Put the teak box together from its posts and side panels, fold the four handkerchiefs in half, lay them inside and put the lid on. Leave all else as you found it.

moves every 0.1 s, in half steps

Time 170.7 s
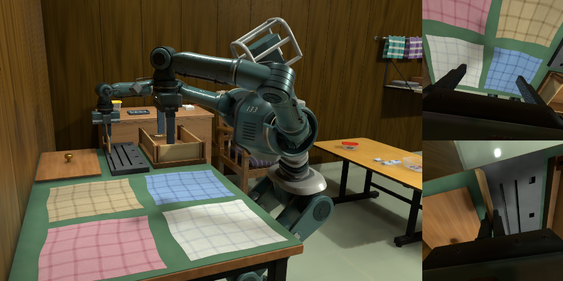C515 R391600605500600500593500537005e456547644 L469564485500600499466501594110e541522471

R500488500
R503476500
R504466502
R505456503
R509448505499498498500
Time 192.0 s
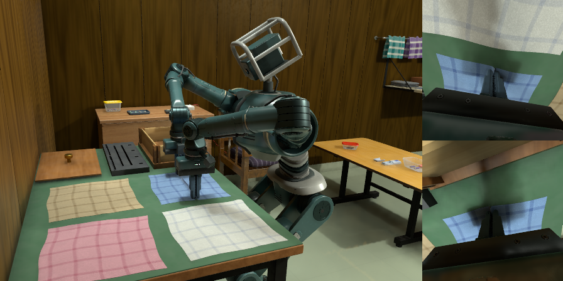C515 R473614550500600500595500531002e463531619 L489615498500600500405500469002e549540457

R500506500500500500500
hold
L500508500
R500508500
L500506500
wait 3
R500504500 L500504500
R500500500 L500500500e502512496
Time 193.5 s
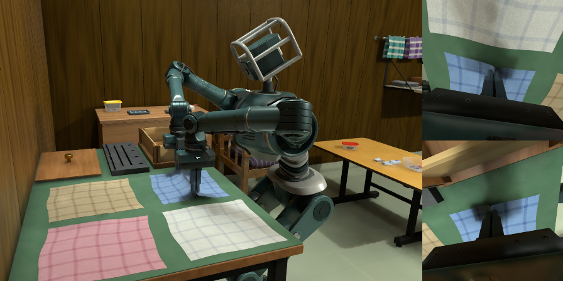C515 R473608550500600500595500531002e464529620 L489609498500600500405500469002e550541457

R500462500 L500462500
R500462500 L500460500
R500462500 L500460500
R500462500 L500462500
R500460500 L500462500
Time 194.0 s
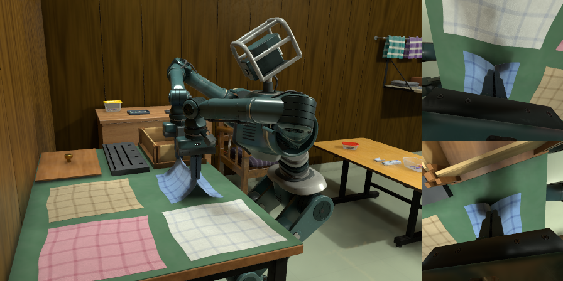C515 R473597550500600500595500531002e466525623 L489598498500600500405500469002e552538457

R500460500 L500462500
R500462500 L500462500
R500462500 L499462498
R500462500 L500462500e503482507
R500462500 L500460500e503482507
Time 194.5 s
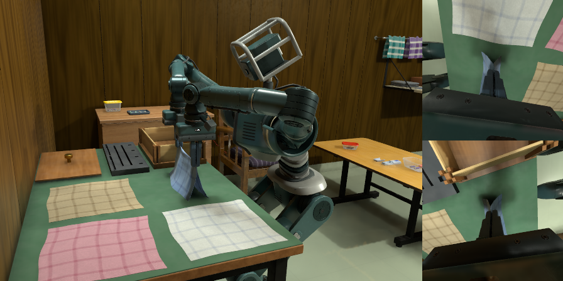C515 R473587550500600500595500531002e468522624 L489587498500600500405500469002e553535459

R500460500 L500462500e503484507
R500460500 L500462500
R500462500e513484503 L500462500
R498462501e513482503 L500460500e503478510
R500462500 L502462499e503478510
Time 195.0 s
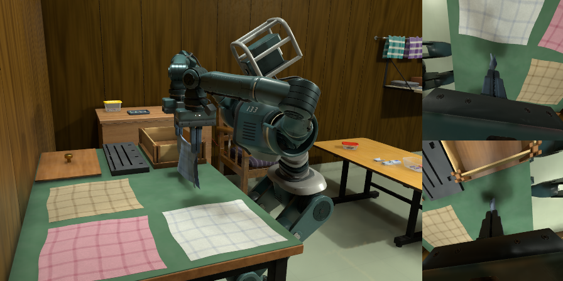C515 R473576550500600500595501531002e471518625 L489577498500600500405500469002e554530461

R500460500 L500462500e502482509
R500462500 L499462498
R500464500 L500464500
R500468500 L500468500
R500474500 L500474500
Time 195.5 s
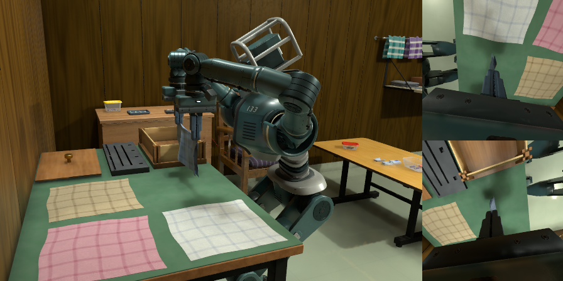C515 R473566550500600500595500531002e473515625 L489567498500600500405500469002e554527463

R500480500 L500478500
R500486500 L500486500
R500492500 L499492498
hold
hold
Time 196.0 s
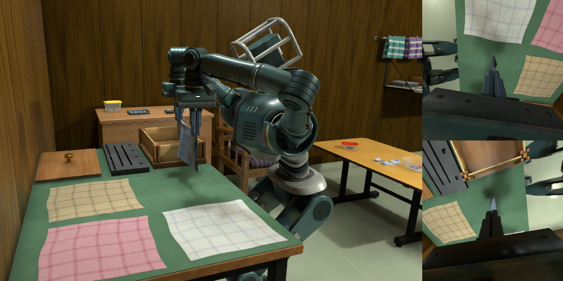C515 R473563550499600500595501531002e474514625 L489564498500600500405500469002e554525464

R498500501
L500500500
hold
R500500500
hold
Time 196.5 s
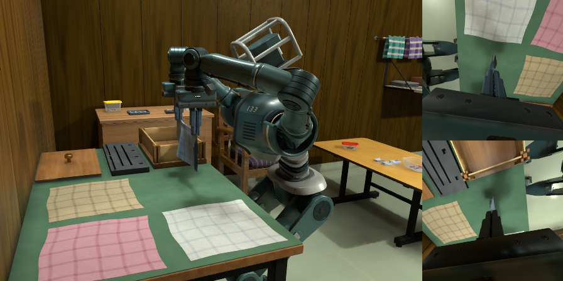C515 R473563550500600500595501531002e474514625 L489564498500600500405500469002e554525464

hold
hold
hold
hold
R498498504 L500498503
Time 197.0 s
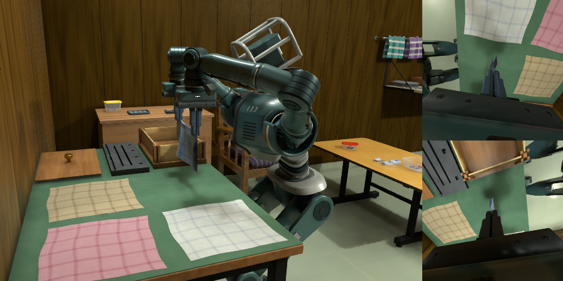C515 R473563550500600500595501531002e474514625 L489564498500600500405500469002e554525464

R495496507 L498496507
R490494513500498500500 L494494515500498500500
R485490520 L490492523
R479488528500496500500 L488488533500496500500
R474484534500496500500 L486484540500494500500e479474525
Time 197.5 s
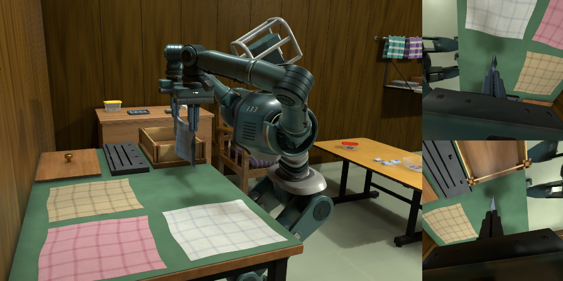C515 R470561554499600500595501533002e473514629 L487562503500600500405500467002e551523466

R472482541502496499500 L482482545500494500500e476472530
R470480542502496499500 L481482549502496499500e472474533
R471486544500496500500 L479484550500496500500
R474492547500496500500 L478490549
R475496551e498504545 L478496552
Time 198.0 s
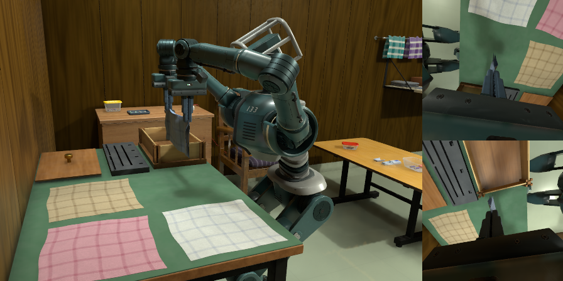C515 R462557567500600500593500536002e472516639 L481558517500600500407500464002e543516475

R475500551e501506546 L476500550
R476500550e501508546 L476500550
R476500550 L475502551
R475500551 L476502553
R476502553 L476502553
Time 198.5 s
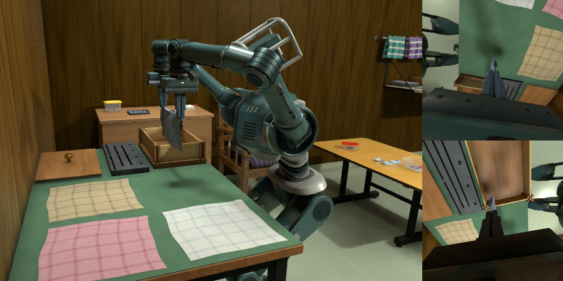C515 R455557579500600500593500536002e472518651 L475558529500600500407500464002e533513484

R478502552 L478500552
R478502552 L476500550
R478502552 L476500550e473492543
R475500551 L475502551e472492545
R476500550 L476500550
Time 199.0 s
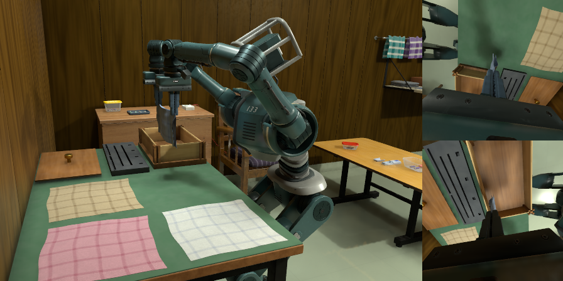C515 R449558593500600500593500536002e472523662 L468558543500600500407500464002e525511495

R476500550 L476500550
R478502552e509512534 L476502550
R476500553e511510532 L476502550
R476500550e508512529 L476500550
R475502551e507516528 L478500552
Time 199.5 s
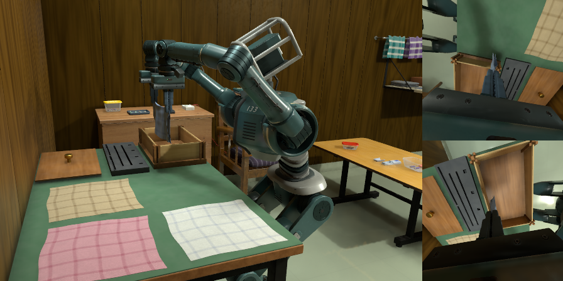C515 R442557607500600500593500536002e474526671 L462558557500600500407500464002e517512508

R478502552e509516526 L478502552
R476500553e509514526 L476502553
R478500552e509512524 L475500551
R478502552e512506521 L476500550
R476504550e515500519 L478504549
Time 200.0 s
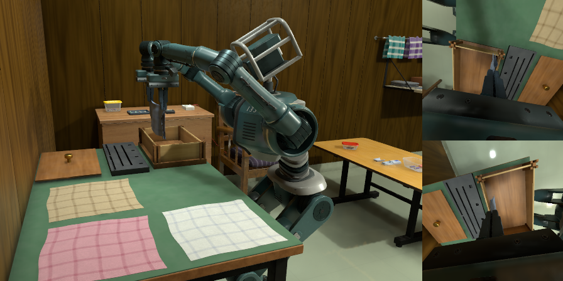C515 R436558621500600500593500536002e477530678 L455559571500600500407500464002e511515523

R478506546 L480508545
R485520533 L484522531
R492536519 L489536519
R497548505 L495548507
R498554501 L498552501
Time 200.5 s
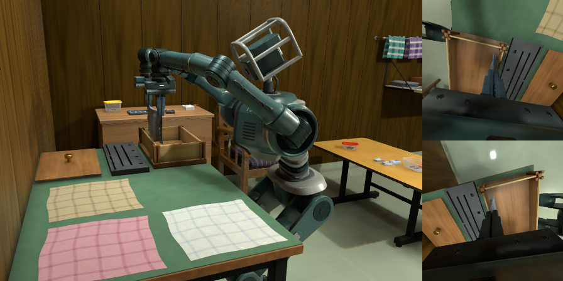C515 R432566628500600500593500537002e478534683 L451567578500600500407500464002e507520529

R500554500 L500552500
R500548500 L500548500502500499500
R500538500 L502538499
R502530499e502506506 L500530497
R503520500 L500520500
